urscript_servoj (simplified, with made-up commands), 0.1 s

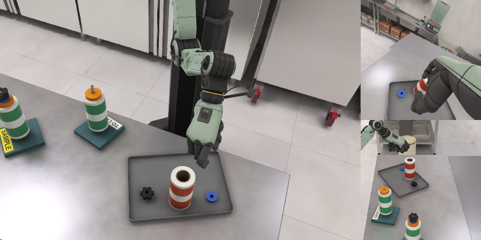R joints -51 21 104 -18 -89 39, 503 457 177, 0 19 -98, 99 17 3, 27, tips 22 24 128, 22 88 130, 8 53 89, -14 49 79. Torso joints 780. Camera 1019 675 917, -57 -37 -73, -60 80 7
servoj([-0.8876, 0.3718, 1.8213, -0.3075, -1.5547, 0.6825])
rq_move(195)
set_thumb([0.022, 0.024, 0.128])
set_index([0.022, 0.088, 0.130])
set_middle([0.008, 0.053, 0.089])
set_ring([-0.014, 0.049, 0.079])
set_torso([0.780])

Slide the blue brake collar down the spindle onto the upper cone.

servoj([-0.9809, 0.4317, 1.6291, -0.4596, -1.5323, 0.7221])
rq_move(194)
set_thumb([0.022, 0.023, 0.128])
set_index([0.022, 0.089, 0.130])
set_middle([0.008, 0.053, 0.090])
